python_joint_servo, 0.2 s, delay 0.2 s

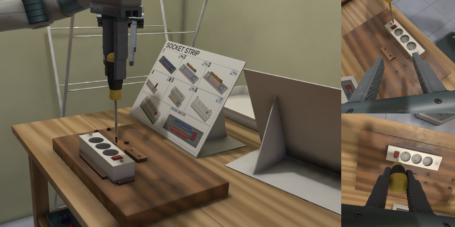R joints 130 37 -110 107 -60 87 53, 535 -186 279, 0 -1 -100, -20 98 -1, 29. L joints 94 28 -74 82 125 -84 -55, 613 18 263, -26 -61 -75, -92 39 0, 56. Torso joints 606. Base. Camera 276 -952 463, 44 84 -32, 89 -45 5
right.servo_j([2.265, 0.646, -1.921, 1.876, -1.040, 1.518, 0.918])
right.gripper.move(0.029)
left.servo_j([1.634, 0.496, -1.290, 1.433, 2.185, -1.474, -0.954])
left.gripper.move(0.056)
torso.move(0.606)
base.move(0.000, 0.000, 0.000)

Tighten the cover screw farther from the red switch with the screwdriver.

right.servo_j([2.143, 0.583, -1.736, 1.872, -1.084, 1.587, 0.050])
right.gripper.move(0.019)
left.servo_j([1.633, 0.497, -1.291, 1.435, 2.184, -1.472, -0.954])
